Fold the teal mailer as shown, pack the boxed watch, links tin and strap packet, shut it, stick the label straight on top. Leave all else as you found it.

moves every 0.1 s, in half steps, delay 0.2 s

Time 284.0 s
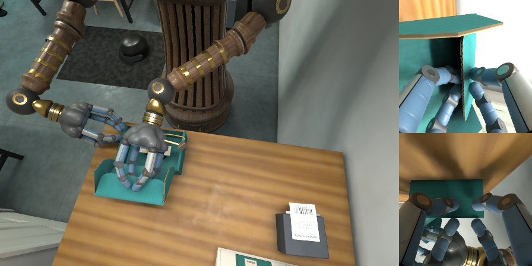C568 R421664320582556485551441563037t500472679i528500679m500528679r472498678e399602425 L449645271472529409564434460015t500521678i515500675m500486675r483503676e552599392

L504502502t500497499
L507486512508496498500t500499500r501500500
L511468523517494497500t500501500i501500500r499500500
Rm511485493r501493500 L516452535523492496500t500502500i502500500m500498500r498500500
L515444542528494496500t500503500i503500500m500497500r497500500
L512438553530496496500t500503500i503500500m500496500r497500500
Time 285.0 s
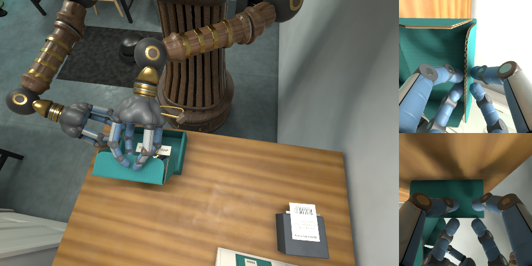C568 R421664320582555485551441563038t500472679i528500679m500529679r472499679e399602425 L453629285477553418564444447024t500526678i519500675m500482675r479504676e561597392

Rm511484493r500495500 L502450520535496489500r488498501
L501450509535496489500
L497450506533496490500i503500500m500497500
Rm512484493 L499466505521496492500
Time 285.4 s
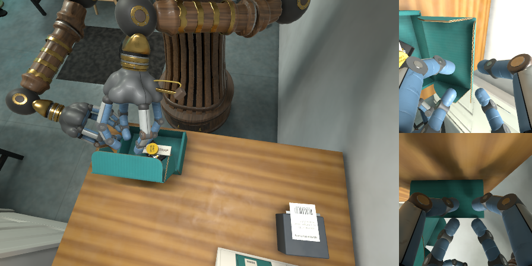C568 R421664320582556485552441562038t500472679i528500679m500529679r472499679e399602425 L454617294482572433562456435061t500541678i539500679m500461679r461501679e560591382

hold
Rm512483492r500495500
hold
L502500496503500501500
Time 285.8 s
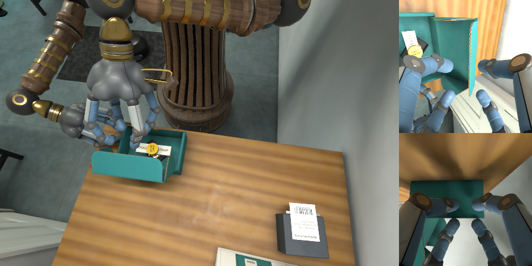C568 R421664320582555485551441562038t500472679i528500679m500529679r472499679e399602425 L454611296487583445561463430064t500542678i542500679m500458679r458500679e555584372

L498498473513500499500
Rm512483492 L492498447526500497500
Rr500496500 L489496433532502495500
L489496430534502494500
